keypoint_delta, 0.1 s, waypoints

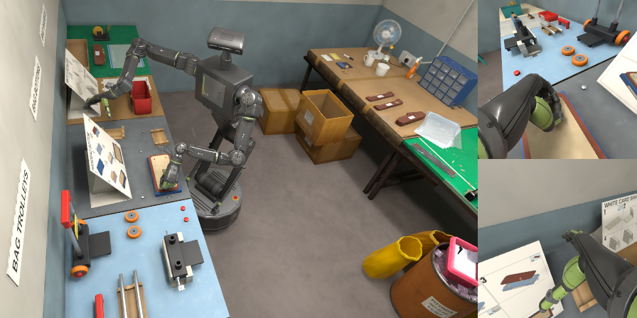R -607 1089 1343, -22 82 -54, -92 1 39, 96, tips 15 -31 112, 21 125 112, 4 125 113, -12 125 109, -29 121 88. L -225 1287 1051, -48 87 -9, -19 -1 98, 0, tips 17 -36 106, 19 -51 108, 7 -43 74, -10 -40 66, -22 -39 59. Base. Camera 1332, 10 70 71, 99 -15 0

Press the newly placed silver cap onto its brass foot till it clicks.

R499500499502501503501500500t499499500i500500500m500500499r500500500l500500500 L502510500500500500500500500t500497500i500500500m500500499r500500499l500500500 B500499500
